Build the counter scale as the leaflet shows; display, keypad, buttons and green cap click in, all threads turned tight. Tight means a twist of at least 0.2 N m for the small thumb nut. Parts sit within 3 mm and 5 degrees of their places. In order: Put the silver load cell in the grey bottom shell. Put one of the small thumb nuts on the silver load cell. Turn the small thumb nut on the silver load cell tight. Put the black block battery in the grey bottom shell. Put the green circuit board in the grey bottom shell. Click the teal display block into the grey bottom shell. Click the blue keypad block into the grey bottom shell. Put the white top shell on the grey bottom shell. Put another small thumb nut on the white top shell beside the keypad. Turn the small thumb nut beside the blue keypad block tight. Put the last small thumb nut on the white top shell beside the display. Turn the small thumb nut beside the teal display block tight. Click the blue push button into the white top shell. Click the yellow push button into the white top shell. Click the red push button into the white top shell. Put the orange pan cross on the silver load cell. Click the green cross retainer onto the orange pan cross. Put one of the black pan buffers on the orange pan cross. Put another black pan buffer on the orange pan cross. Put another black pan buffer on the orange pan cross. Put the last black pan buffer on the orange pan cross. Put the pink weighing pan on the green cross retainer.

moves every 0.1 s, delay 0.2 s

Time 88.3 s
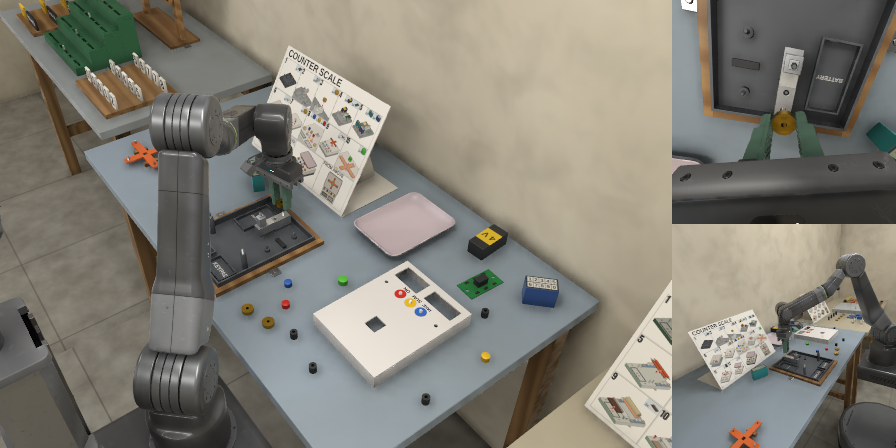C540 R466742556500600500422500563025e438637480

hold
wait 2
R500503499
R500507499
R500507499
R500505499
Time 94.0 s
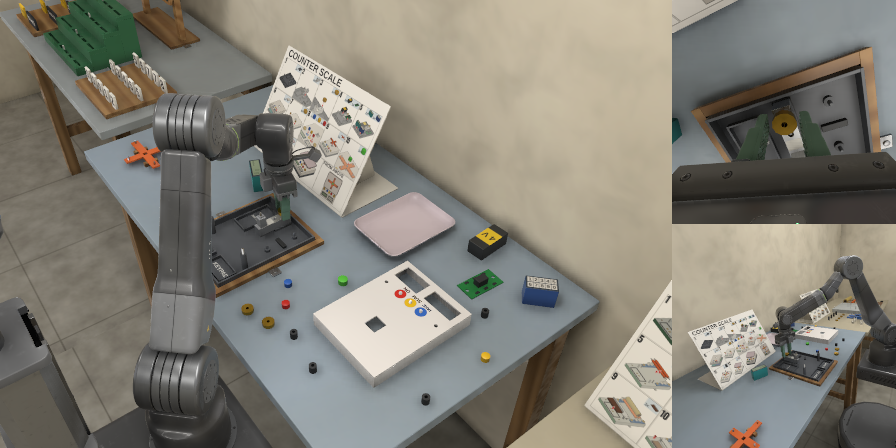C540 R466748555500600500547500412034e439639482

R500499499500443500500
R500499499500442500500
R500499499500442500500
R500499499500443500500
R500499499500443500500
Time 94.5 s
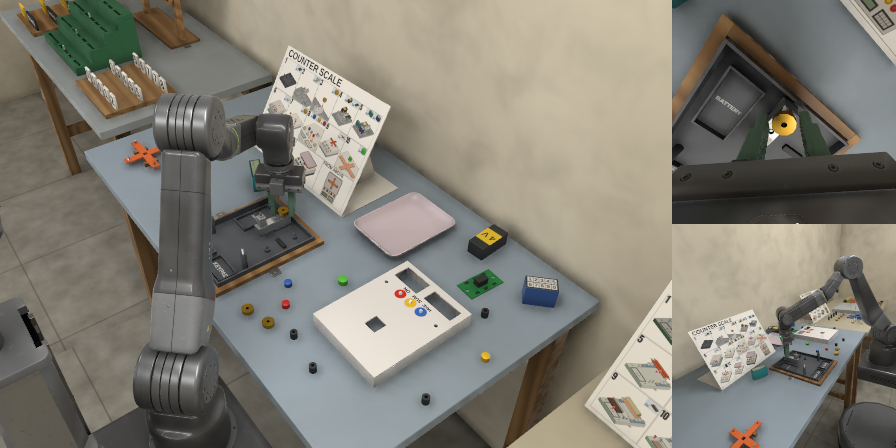C540 R466748555500600500600500498034e439639482

R500499499500443500500
R500499499500442500500
R500499499500442500500
R500499499500443500500
R500500499500443500500
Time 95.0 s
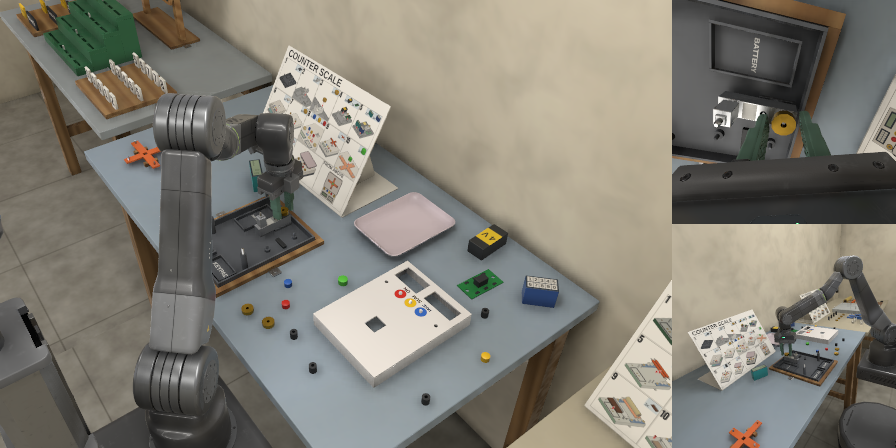C540 R466748555500600500551500586034e439639482

R500500499500442500500
R499499499501442501500
R499499499501447501466
R500499499500466500500
hold
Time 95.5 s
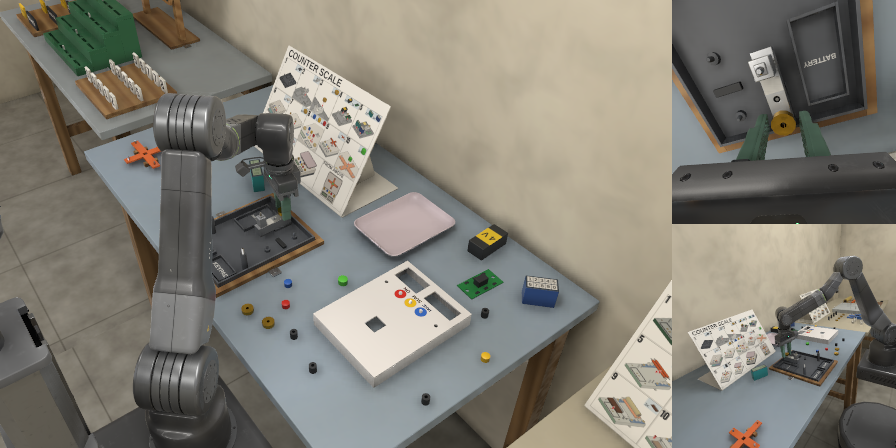C540 R466748556500600500450500587034e439639482

hold
hold
hold
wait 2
R500499498500523500500
R500499498500547500500
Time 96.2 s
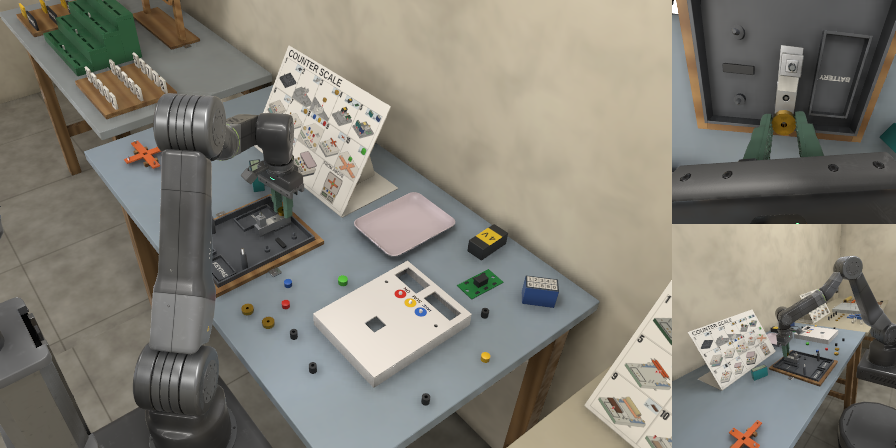C540 R466748556500600499427500568025e439639483

R500499498500557500500
R500499498500557500500
R500499498500557499500
R500499498500557499500
R500499499500558500500
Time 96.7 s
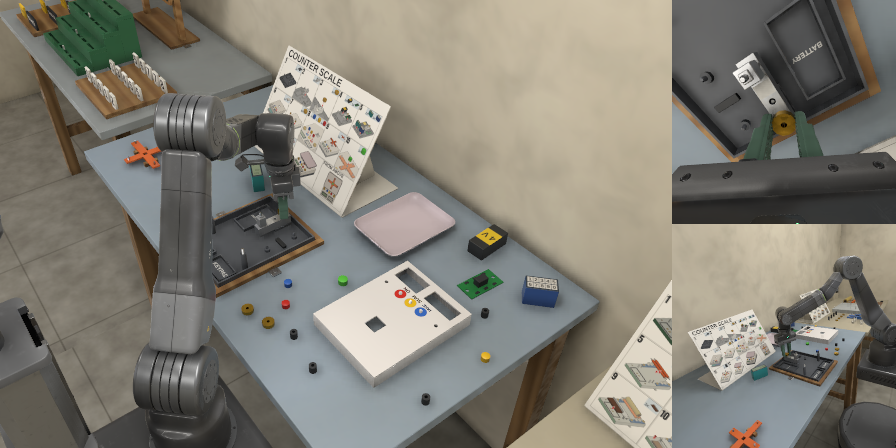C540 R466748555499600500493500600024e439639482

R500499499500558500500
R500499499500558500500
R500499499500557500500
R500499499500557500500
R500499499500558500500
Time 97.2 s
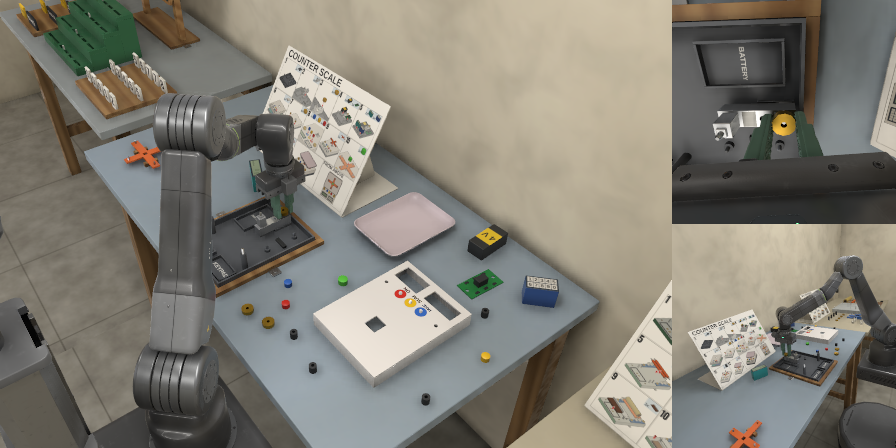C540 R466748555500600500584500555024e439639482

R500499499500558500500
R499499499500557500500
R499499499500557500500
R499499499500558500500
R500499499500558500500
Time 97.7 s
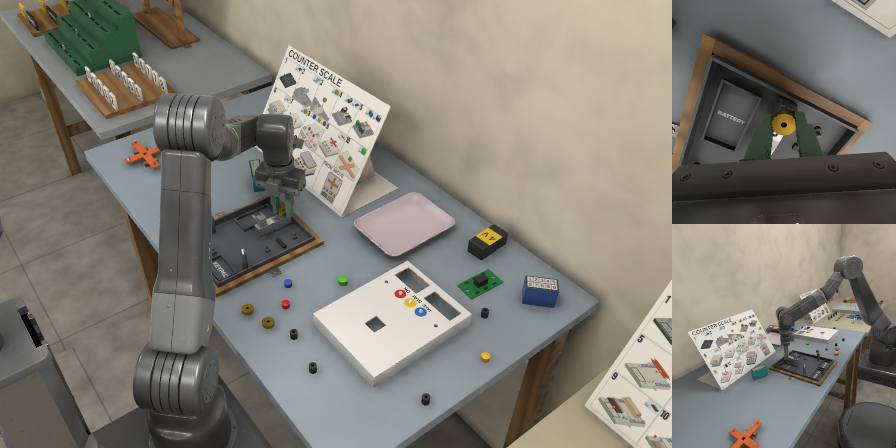C540 R466748555500600500589500454024e439639482

R500499499500557500500
R500499499500557500500
R500499499500558500500
R500499499500558500500
R500499499500558500500
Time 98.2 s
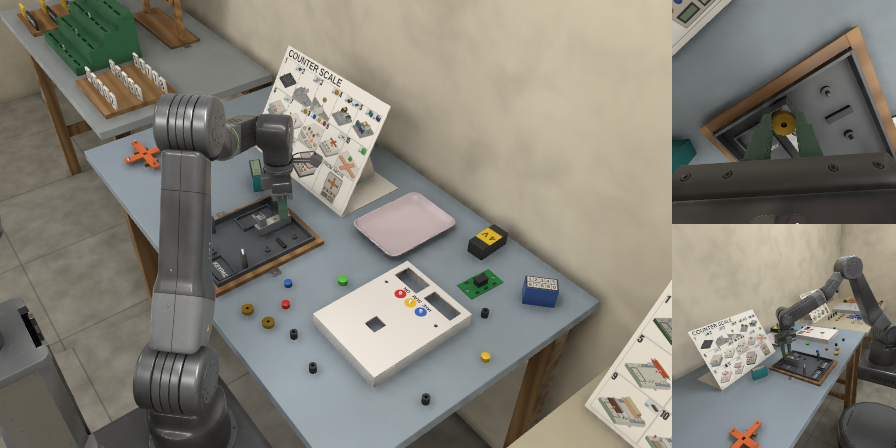C540 R466748555500600500504500400024e439639482

R500499499500557500500
R500499499500557500500
R500499499500558500500
R500499499500554500510
R500499499500534500500
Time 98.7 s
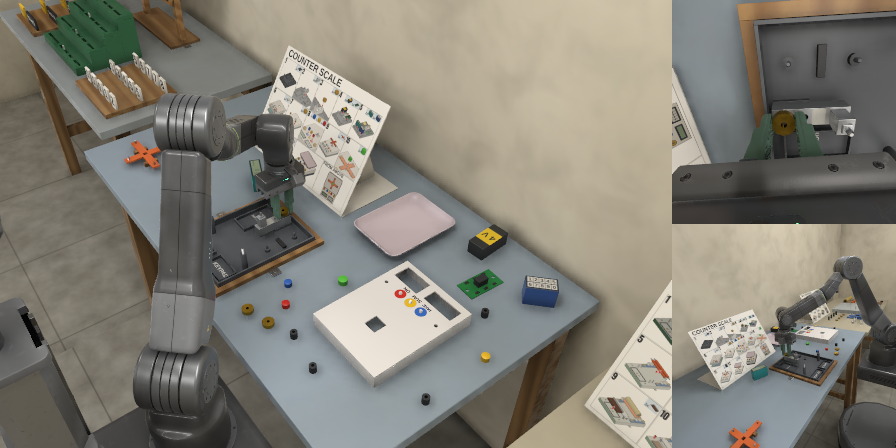C540 R466748555500600500415500447024e439639483

R500499499500513500500
hold
R499499498500496500500
R499499498500476500500
R500499499500455500500
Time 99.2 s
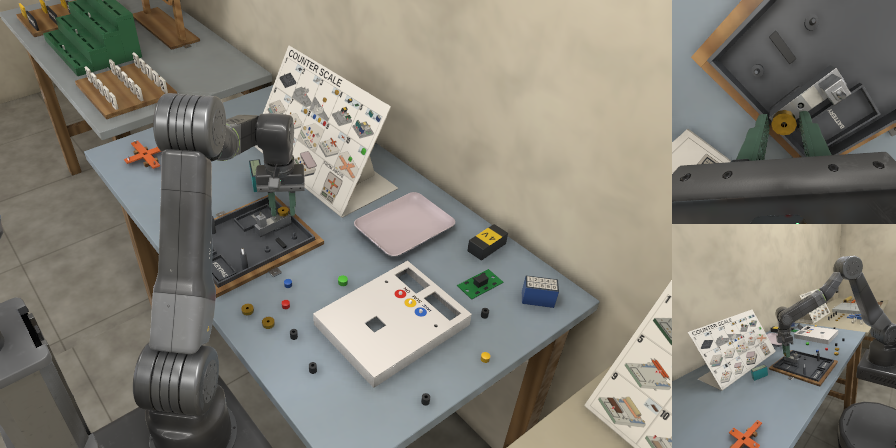C540 R466748556500600500400500497034e439639483

R500499499500445500500
R500499498500443500500
R499499498500442500500
R500499499500442500500
R500499499500443501500
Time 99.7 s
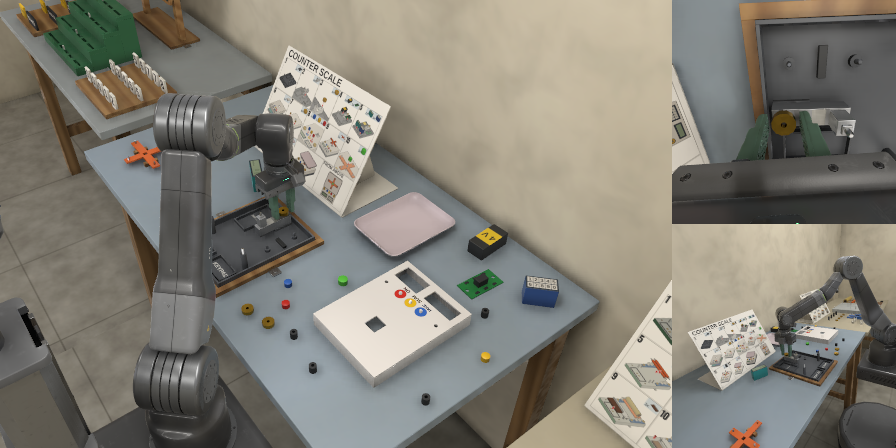C540 R466748555500600500429500429034e439639482

R500499499500443501500
R500499498500442500500
R500499498501442500500
R500499499500443500500
R500499499500443500500
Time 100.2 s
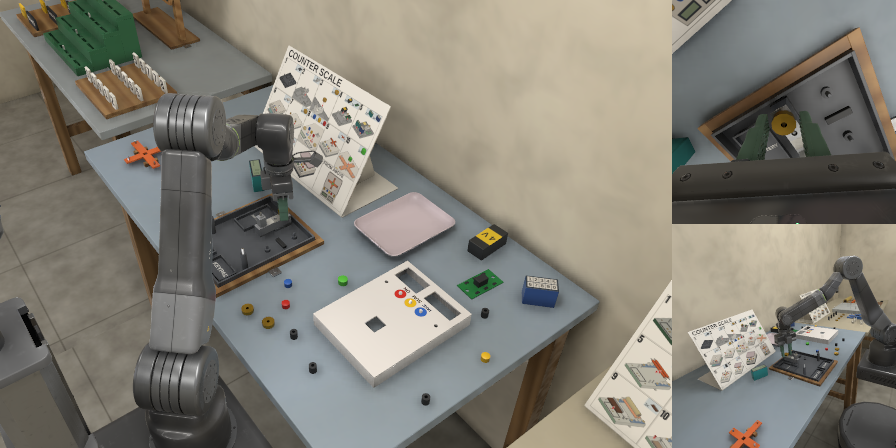C540 R466748555500600499527500404034e439639482

R500499499500442500500
R500499498500442500500
R500499499500443500500
R500499499500443500500
R500499499500443500500
